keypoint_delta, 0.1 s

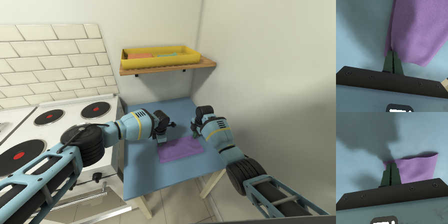R 174 588 455, -9 100 2, 28 5 -96, 2. L -51 589 394, -7 100 -3, 28 -1 -96, 2. Base. Head -3 40. Camera 1407, 0 64 76, 100 0 0

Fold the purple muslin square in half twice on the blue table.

R500500501499500503501500495 L500500501501500495499500503
